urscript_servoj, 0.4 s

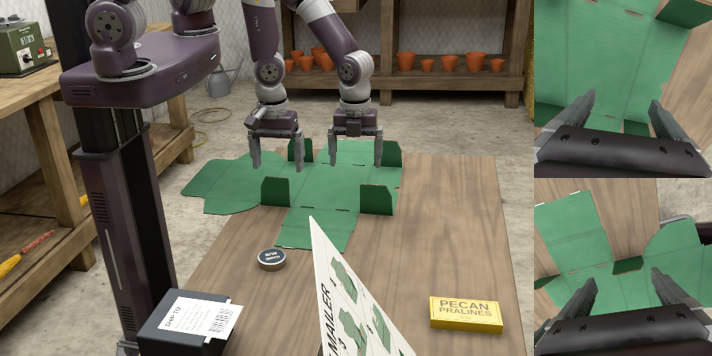R joints -13 33 39 103 -4 5 -70, 365 -121 112, 1 0 -100, -100 6 -1, 94. L joints -25 70 14 55 0 42 -62, 527 -28 87, -1 0 -100, 100 5 -1, 94. Torso joints 830. Base. Camera 714 -1188 640, -30 84 -45, 95 29 -8
servoj([-0.2277, 0.5765, 0.6806, 1.7894, -0.0734, 0.0841, -1.2134]) # right
rq_move(1) # right
servoj([-0.4355, 1.2179, 0.2365, 0.9678, -0.0007, 0.7266, -1.0825]) # left
rq_move(1) # left
set_torso([0.830])
set_base([0.000, 0.000, 0.0000])

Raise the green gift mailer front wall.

servoj([-0.2297, 0.5703, 0.6855, 1.8082, -0.0706, 0.0674, -1.2656]) # right
rq_move(0) # right
servoj([-0.4349, 1.2347, 0.2344, 0.9548, -0.0021, 0.7259, -1.1344]) # left
rq_move(0) # left
